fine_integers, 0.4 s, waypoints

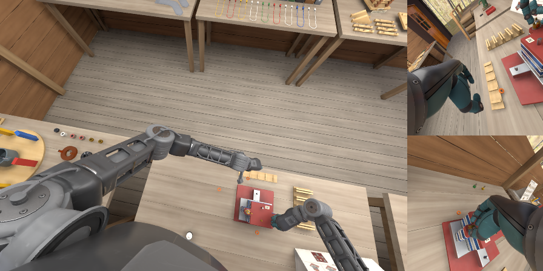R 236 -384 153, 1 0 -100, -88 48 -1, 17, tips 15 31 124, 24 63 125, 6 63 125, -10 40 66. L 411 -165 157, 0 0 -100, -51 86 0, 18, tips 17 -24 107, 17 -70 108, 6 -43 74, -10 -40 66. Base. Camera 208 24 996, 30 15 -94, 44 -90 0
23581,-38405,15345,-15971,26962,-42,1714,1512,3055,12433,2356,6284,12524,606,6255,12516,-997,4017,6632,41088,-16503,15736,8375,-30276,-25,1799,1738,-2376,10657,1719,-7007,10788,604,-4343,7414,-975,-4031,6571,0,0,0

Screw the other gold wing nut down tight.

23427,-38276,15010,-10555,29520,71,1678,1485,3014,12463,2358,6277,12525,607,6247,12518,-997,4019,6658,41000,-16478,15732,8245,-30295,48,1789,1802,-2399,10741,1717,-7012,10784,606,-4344,7357,-977,-4061,6467,4,-2,2
